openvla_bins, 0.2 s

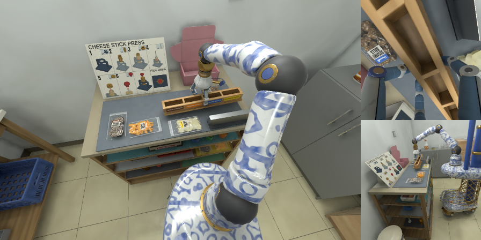R 115 -129 771, 2 57 82, -72 58 -39, 51, tips 0 -27 141, 46 25 147, -21 8 140. Base. Camera 1437, 0 -58 -82

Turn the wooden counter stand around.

128 138 143 127 127 127 66 128 128 128 127 128 128 128 128 128 128 128 128
